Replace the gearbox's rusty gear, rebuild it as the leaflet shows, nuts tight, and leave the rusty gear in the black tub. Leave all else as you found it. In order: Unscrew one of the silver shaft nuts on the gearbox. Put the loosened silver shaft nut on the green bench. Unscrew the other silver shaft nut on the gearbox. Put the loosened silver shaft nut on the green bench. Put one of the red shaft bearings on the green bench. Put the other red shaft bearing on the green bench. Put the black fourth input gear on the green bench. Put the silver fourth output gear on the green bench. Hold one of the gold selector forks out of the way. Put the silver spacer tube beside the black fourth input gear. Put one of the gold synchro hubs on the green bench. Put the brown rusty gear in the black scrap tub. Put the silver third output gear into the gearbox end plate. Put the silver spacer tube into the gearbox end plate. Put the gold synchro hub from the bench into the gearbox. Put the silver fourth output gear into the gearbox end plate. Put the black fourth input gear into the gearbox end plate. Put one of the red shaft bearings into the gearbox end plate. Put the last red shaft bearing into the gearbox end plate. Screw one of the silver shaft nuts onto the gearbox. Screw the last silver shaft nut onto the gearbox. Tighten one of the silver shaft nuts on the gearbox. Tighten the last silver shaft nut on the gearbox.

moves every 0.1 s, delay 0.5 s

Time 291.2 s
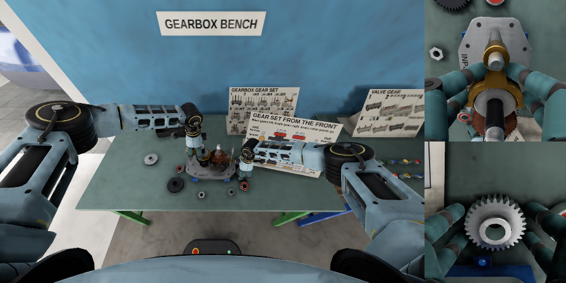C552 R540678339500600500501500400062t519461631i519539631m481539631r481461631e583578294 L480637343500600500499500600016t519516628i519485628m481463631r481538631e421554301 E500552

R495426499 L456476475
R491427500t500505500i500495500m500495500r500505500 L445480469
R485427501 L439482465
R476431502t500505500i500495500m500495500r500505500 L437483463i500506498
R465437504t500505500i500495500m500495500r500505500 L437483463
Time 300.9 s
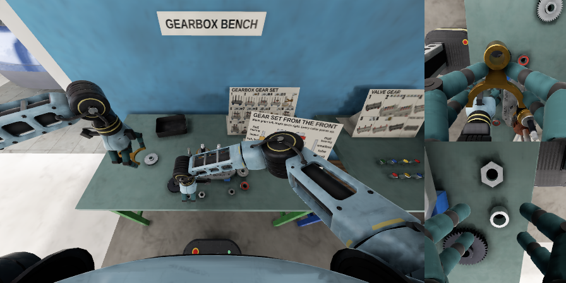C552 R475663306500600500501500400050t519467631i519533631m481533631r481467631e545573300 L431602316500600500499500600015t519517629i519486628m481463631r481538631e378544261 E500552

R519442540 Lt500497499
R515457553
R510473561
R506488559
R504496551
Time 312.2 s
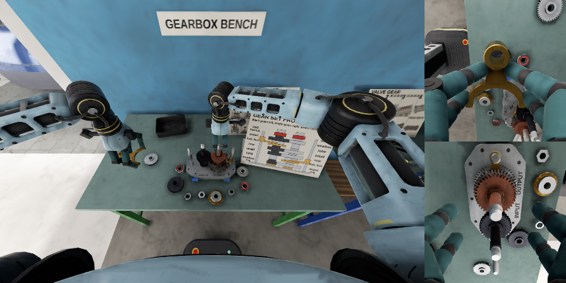C552 R506618344500600500501500400076t518454631i519546631m481546631r481454631e570551303 L431602315500600500499500600015t519516629i519485628m481463631r481538631e377544261 E500552

R501543498
R501534499
R501521498
hold
hold
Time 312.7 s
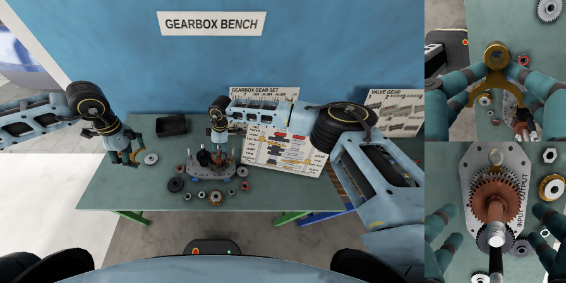C552 R506632344500600499501499400076t518454631i519546631m481546631r481454631e568557304 L431602315500600500499500600015t519516629i519485628m481463631r481538631e378544261 E500552

Rt500505499i500493500m500493500r500506500
Rt500511499i500487500m500487500r500512500
Rt500511500r500512500
R501501499t500503500i500495500m500495500r500505500
Rt500509499i500483498m500484498r500515498
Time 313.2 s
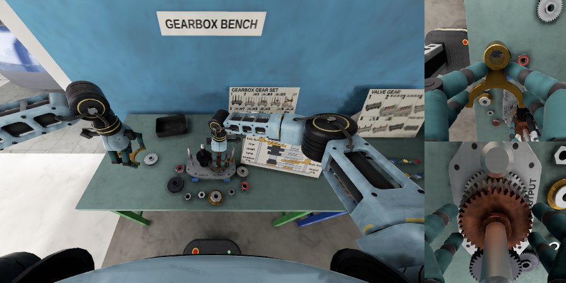C552 R506644344500600499501499400076t518454631i519546631m481546631r481454631e566564303 L431602315500600500499500600015t519516629i519485628m481463631r481538631e378544261 E500552

Rt500518497i500471494m500471494r500528494
Rt500522496i500464491m500465491r500534491
Ri500465491
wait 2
R501488499
R501473499
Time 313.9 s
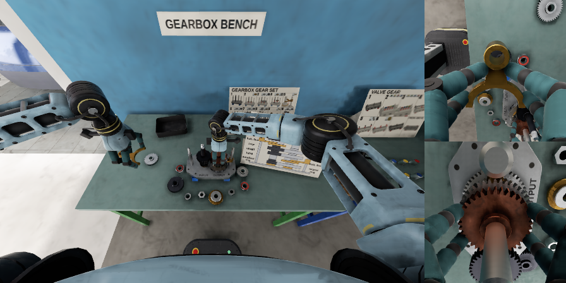C552 R506645344500600500501500400060t518462631i519538631m481538631r481463631e566564303 L431602315500600500499500600015t519516629i519485628m481463631r481538631e377544261 E500552

R501458499
R501448499
R501444498
R502444499
R504445499500501500500
R509450498500503500500
R524461497500509500500
R539472495500515500500
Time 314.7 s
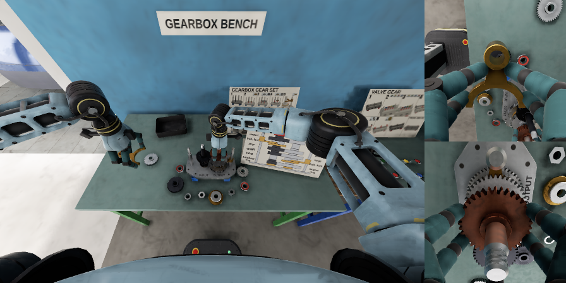C552 R506638343500600500501500400060t518462631i519538631m481538631r481463631e568559303 L431602315500600500499500600015t519516629i519485628m481463631r481538631e378544260 E500552

R554481494500521500500e544487486
R562485493499524500500e548489482
R566487493499526500500e549490478
R567488493499527500500
R568488493500527500500
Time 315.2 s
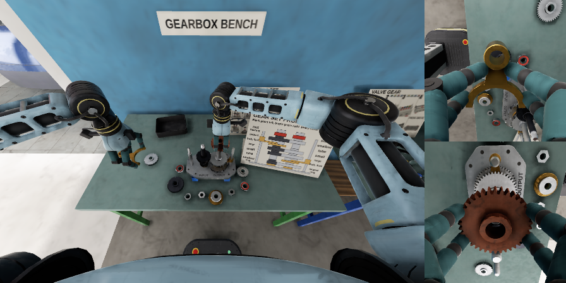C552 R508617343500600500498500400060t519462631i519538631m481538631r481463631e573550303 L431602315500600500499500600015t519516629i519485628m481463631r481538631e378544260 E500552

R568489493500527500500
R568488492500527500500
R568489492499528500500
R568488492499528500500
R568488493499528499500
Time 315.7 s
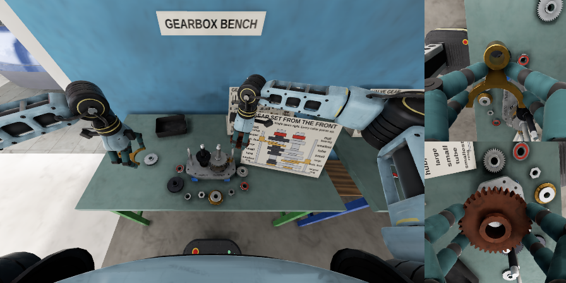C552 R529611342500600500469500405060t519462631i519538631m481538631r481463631e591546296 L431602315500600500499500600015t519516629i519485628m481463631r481538631e377544260 E500552

R567488493500527499500
R567489493500527499500
R567489493500527500500e521499469
R568489492500527500500
R567488492500527500500
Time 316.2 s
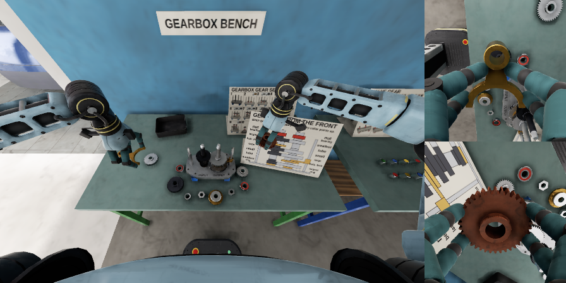C552 R555608340499600500437500422060t519462631i519538631m481538631r481463631e607545284 L431602315500600500499500600015t519516629i519485628m481463631r481538631e377544260 E500552

R567488492500527499500
R566488493499527499500
R565489493499527499500
R559490494500524499500
R550491494500520499500
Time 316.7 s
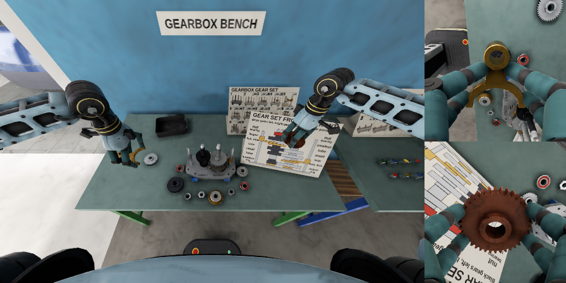C552 R578605338499600500416500446060t519462631i519538631m481538631r481463631e617546270 L431602315500600500499500600015t519516629i519485628m481463631r481538631e377544260 E500552

R534493495500514499500 Lm500522496
hold
hold
hold
hold
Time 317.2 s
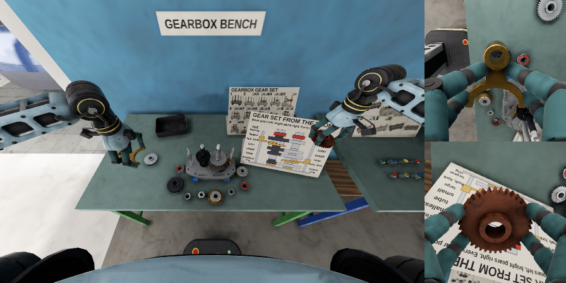C552 R603601337499600500402499479060t519462631i519538631m481538631r481463631e622547261 L431602315500600500499500600015t519516629i519485628m481463631r481538631e377544261 E500552

hold
hold
hold
R498497498
hold
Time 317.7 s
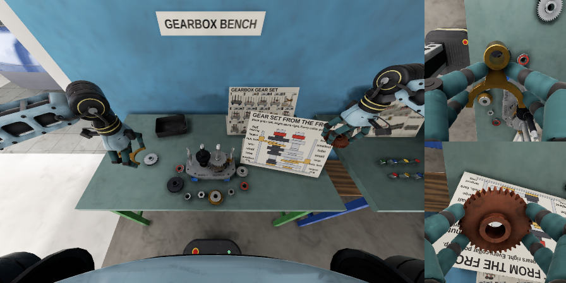C552 R614600336500600500400500494060t519462631i519538631m481538631r481463631e622547259 L431602315500600500499500600015t519516629i519485628m481463631r481538631e377544261 E500552

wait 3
B502502504
B508509516
B516518532
B524528549
B530535561
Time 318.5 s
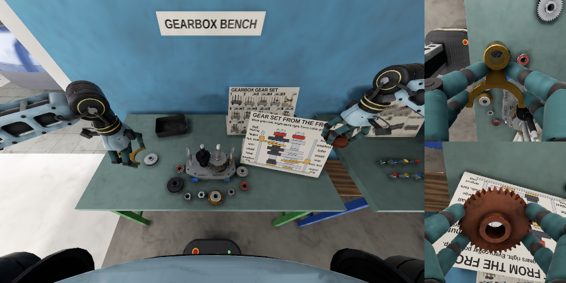C552 R614600336500600500400500494060t519462631i519538631m481538631r481463631e623547259 L431602315500600500499500600015t519516629i519485628m481463631r481538631e377544261 E500552

B533540569
B534541572
B533540570
B530536562
B524529550
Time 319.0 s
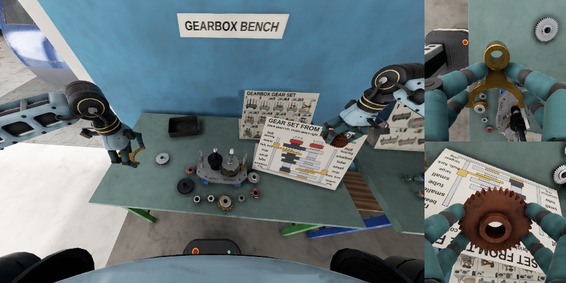C551 R613600336500600500400500494060t519462631i519538631m481538631r481462631e623547257 L430602316499600500499500600015t519516629i519485628m481463631r481538631e377544263 E500552

B516519535
R502498497 B508509518
B506504511
B513506519
B523511535
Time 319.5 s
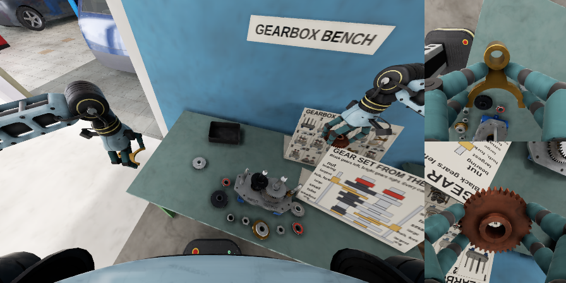C552 R614600335500600499400500494060t519462631i519538631m481538631r481462631e624547258 L431602315500600500499500600015t519516629i519485628m481463631r481538631e377544259 E500552

B533516551
B540521563
B544524571
B545525572
Ri501466491m501467491r501533492 B543523569
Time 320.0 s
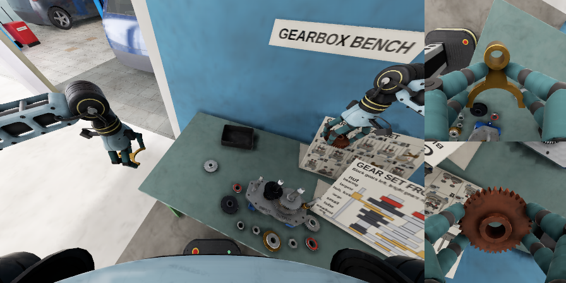C551 R614600336499600500400499494060t519462631i519538631m481538631r481462631e622548259 L430601316499600501499499600015t519516629i519485628m481463631r481538631e376544264 E500552

B538520562
B531516551
B522511535
B512506518
hold
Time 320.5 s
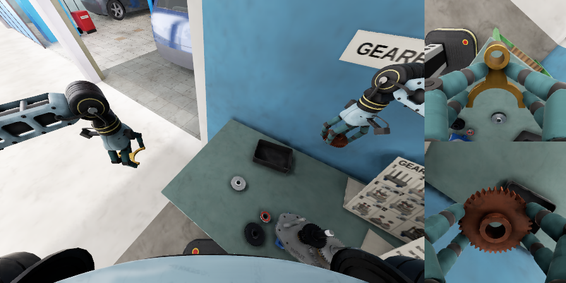C552 R614600335500600499400500494060t519462631i519538631m481538631r481462631e625547253 L431603315500600499499501600015t519516629i519485628m481463631r481538631e379544259 E500552

Ri501466491m501466491r501533492
Ri501466491m501466491r501533492
Ri501466491m501467491r501533492
Ri501466491m501467491r501533492
R497498502500500500500i501466491m501467491r501533492
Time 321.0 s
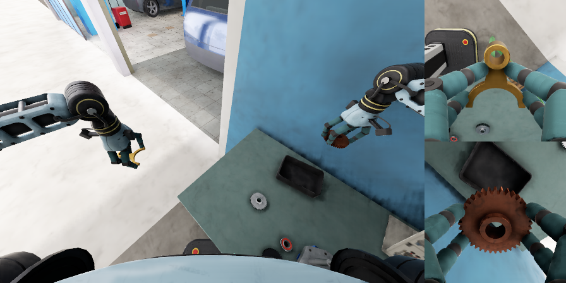C552 R614600335501600499400500494060t519462631i519538631m481538631r481462631e624547257 L431603314500600500499500600015t519516629i519485628m481463631r481538631e378544258 E500552

Ri501466491m501467491r501533492
Ri501466491m501467491r501533492
Ri501466491m501467491r501533492
Ri501466491m501467491r501533492
Ri501466491m501467491r501533492
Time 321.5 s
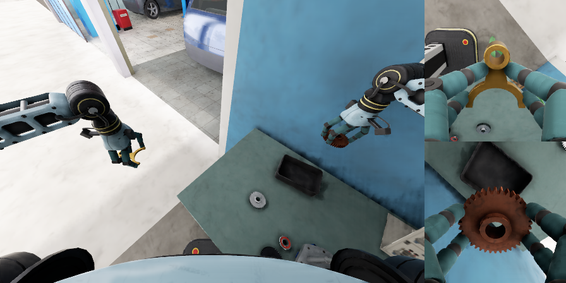C552 R614600336500600500400500494060t519462631i519538631m481538631r481462631e622547260 L431602316500600500499500600015t519516629i519485628m481463631r481538631e377544261 E500552

Ri501466491m501467491r501533492
Ri501466491m501467491r501533492
Ri501466491m501467491r501533492
R499508497i501466491m501467491r502533492
R500522497i502466491m502467491r502533492
